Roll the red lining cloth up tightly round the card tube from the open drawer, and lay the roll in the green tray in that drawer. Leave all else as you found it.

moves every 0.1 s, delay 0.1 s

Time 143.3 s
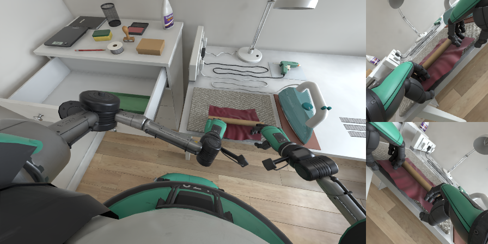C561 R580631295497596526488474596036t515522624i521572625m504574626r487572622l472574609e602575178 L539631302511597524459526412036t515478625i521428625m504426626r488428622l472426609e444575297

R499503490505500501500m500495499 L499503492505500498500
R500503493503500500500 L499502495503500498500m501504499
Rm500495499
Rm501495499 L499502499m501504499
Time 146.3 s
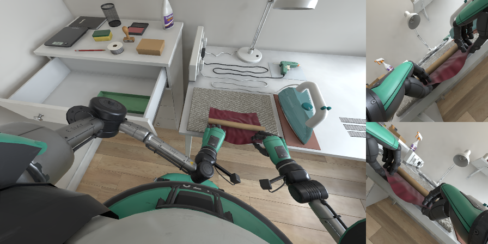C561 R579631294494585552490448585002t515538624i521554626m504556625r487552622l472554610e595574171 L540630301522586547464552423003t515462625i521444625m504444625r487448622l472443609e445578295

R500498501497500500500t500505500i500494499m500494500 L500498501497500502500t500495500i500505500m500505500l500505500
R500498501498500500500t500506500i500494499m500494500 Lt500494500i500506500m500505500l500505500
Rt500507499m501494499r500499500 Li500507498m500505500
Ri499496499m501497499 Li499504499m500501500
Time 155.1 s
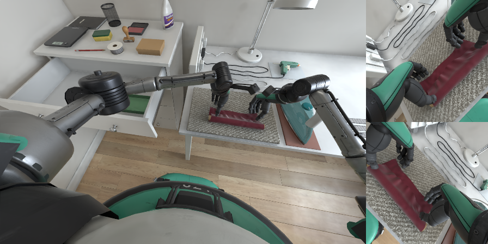C561 R584622323495596474488526596032t515523624i521570625m504570625r488570621l472572609e611581232 L545621331496597475458475413063t515492625i521414625m504414625r488414622l472412610e452563304

R499486502514500498500i500499500 L497484501513500498500e489492504
R495486497516501498500 L489479496513500498500
R488491490516502499500 L478480490510500499500
R481496485516502500500 L469482485507500499500
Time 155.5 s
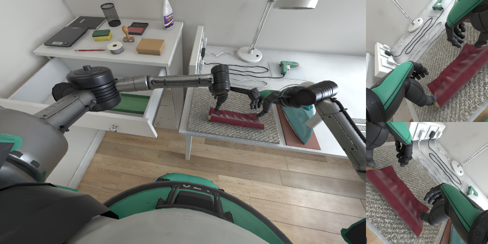C561 R581617323498600496490504599031t515524624i521570625m504570625r488571621l473572609e613581222 L540613330499600492458493410062t515492624i521414625m504414625r487414622l472412609e444560305

R477501481516502500500 L464483482504500499500
R475504480515503500500 L462483481503500500500
R475504480515503500500 L462484481503500500500e462491493
R475504480515503500500 L469487485502500500500
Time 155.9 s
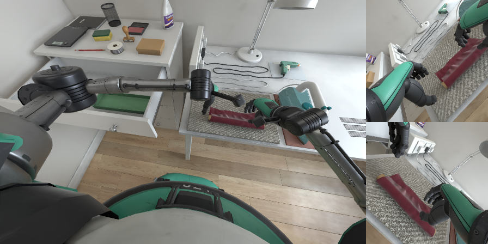C561 R571618316498598520493480598031t515524624i521569625m504570625r488571621l473572609e609584205 L524606323501600500458500409062t515492624i521415625m504414625r487414622l472412609e427557302

R475505480515503501500 L484493492
R475506480515503501500
R476506480515503500500
R480505484513502500500
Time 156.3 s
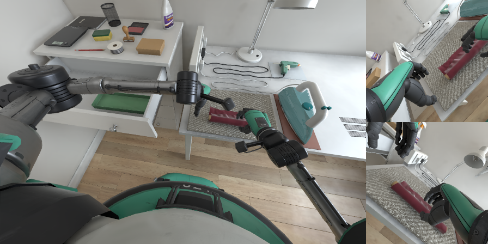C561 R560619308499591542498458591031t515524624i521569625m504570625r488571621l473572609e593588187 L520604321500600500458500409062t515492624i521415625m504414625r487414622l472412609e423556301

R489502492 L499500500
R497501498
hold
hold
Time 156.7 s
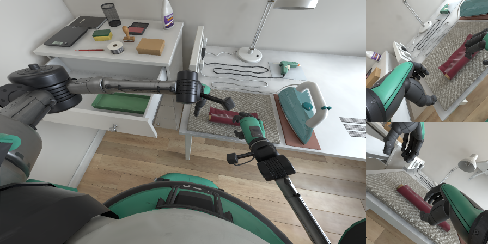C561 R557620306499588547498453588031t515524624i521569625m504570625r488571621l473572609e587589182 L520604321500600500458500409062t515492624i521415625m504414625r487414622l472412609e423556301

hold
Ri500501501
R500500500t512505501i500511501m500504502
Rt538523494i502532498m500516504r499511502l499504500
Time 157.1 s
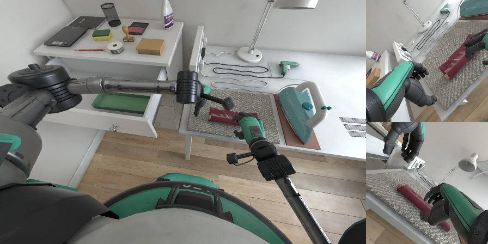C561 R557620306499588547498453588032t518524625i521572626m504571625r488571621l473572609e588589182 L520604321500600500458500409062t515492624i521415625m504414625r487414622l472412609e423556301

Rt550543479i503552488m500551499r498534500l495516498
Rt538558462i504555477m500565486r496552491l491531491
Rt504560456i504540475m501555479r496558476l490538483
Rt489541468m501533478l493530482
